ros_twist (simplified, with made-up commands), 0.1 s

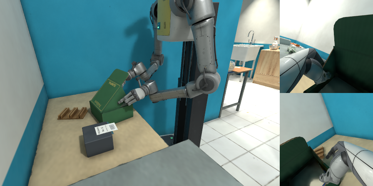R 434 -6 131, 45 72 -53, 84 -55 -4, 36, tips 13 15 134, 16 87 136, 7 46 79, -11 44 71. L 416 184 117, 90 9 -43, -10 -91 -40, 0, tips 17 -40 134, 18 -58 136, 7 -48 68, -11 -47 60. Base. Camera 454 915 467, -18 -91 -38, -98 21 -2

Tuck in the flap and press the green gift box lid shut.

right_twist: {linear: {x: -0.009, y: -0.059, z: 0.095}, angular: {x: -0.30, y: -0.58, z: -0.12}}
right_gripper: {position: 0.039}
right_thumb: {thumb_x: 0.000, thumb_y: 0.000, thumb_z: 0.000}
right_index: {index_x: 0.000, index_y: 0.000, index_z: 0.000}
right_middle: {middle_x: 0.000, middle_y: 0.000, middle_z: 0.000}
right_ring: {ring_x: 0.000, ring_y: 0.000, ring_z: 0.000}
left_twist: {linear: {x: 0.000, y: 0.000, z: 0.000}, angular: {x: 0.00, y: 0.00, z: 0.00}}
left_gripper: {position: 0.000}
left_thumb: {thumb_x: 0.000, thumb_y: 0.000, thumb_z: 0.000}
left_index: {index_x: 0.000, index_y: 0.000, index_z: 0.000}
left_middle: {middle_x: 0.000, middle_y: 0.000, middle_z: 0.000}
left_ring: {ring_x: 0.000, ring_y: 0.000, ring_z: 0.000}
cmd_vel: {linear: {x: 0.000, y: 0.000}, angular: {z: 0.00}}
